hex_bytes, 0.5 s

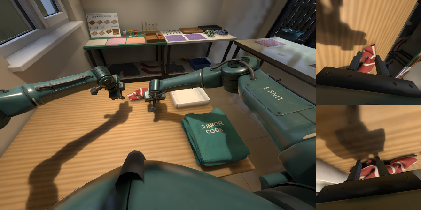R -25 489 511, -8 86 50, -99 0 -16, 42. L -201 414 486, 6 85 52, -17 -50 85, 41. Base. Head -10 46. Camera 1313, 0 72 69, 100 0 0

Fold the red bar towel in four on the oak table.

7867FC8857F88148019EF800800800800800800A19800800800800800
